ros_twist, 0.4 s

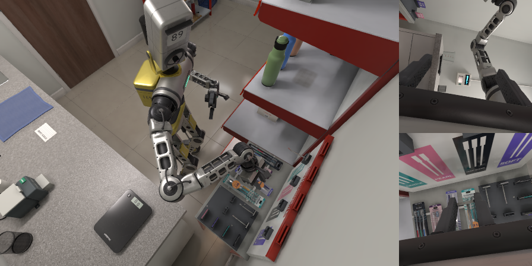R 508 -355 1014, 50 -23 -84, -42 -91 0, 29. L 224 11 989, 9 -99 12, -1 12 99, 110. Base. Camera 346 -629 1843, -15 49 -86, 97 22 -5

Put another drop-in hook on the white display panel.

right_twist: {linear: {x: 0.157, y: 0.068, z: 0.164}, angular: {x: 0.01, y: 0.02, z: 0.00}}
right_gripper: {position: 0.023}
left_twist: {linear: {x: 0.000, y: 0.000, z: 0.000}, angular: {x: 0.00, y: 0.00, z: 0.00}}
left_gripper: {position: 0.110}
cmd_vel: {linear: {x: 0.000, y: 0.000}, angular: {z: 0.000}}
